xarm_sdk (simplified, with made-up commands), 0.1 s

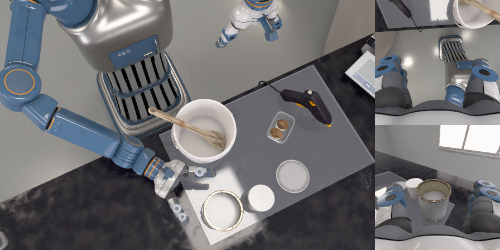R 740 -33 186, 84 54 -9, 54 -84 0, 115, tips 0 -72 116, 15 71 117, -15 70 117. L 456 242 381, 0 0 -100, 0 -100 0, 115, tips 0 72 116, 15 -71 117, -15 -71 117. Camera 801 -82 1098, -26 12 -96, 43 90 0
right.set_servo_cartesian([740.4, -33.5, 186.2, 179.2, -85.0, 33.7])
right.set_gripper_position(850)
right.move_thumb(0.0, -71.7, 115.7)
right.move_index(15.3, 70.5, 117.4)
right.move_middle(-15.3, 70.5, 117.4)
left.set_servo_cartesian([455.8, 242.1, 380.7, 180.0, 0.1, 0.0])
left.set_gripper_position(850)
left.move_thumb(0.0, 72.0, 115.6)
left.move_index(15.2, -70.7, 117.3)
left.move_middle(-15.2, -70.7, 117.3)

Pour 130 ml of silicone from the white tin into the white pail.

right.set_servo_cartesian([740.8, -33.5, 167.7, 177.5, -85.0, 35.4])
right.move_thumb(0.0, -71.6, 115.8)
right.move_index(15.3, 70.4, 117.4)
right.move_middle(-15.3, 70.4, 117.4)
left.set_servo_cartesian([456.4, 242.1, 362.3, 180.0, 0.0, 0.0])
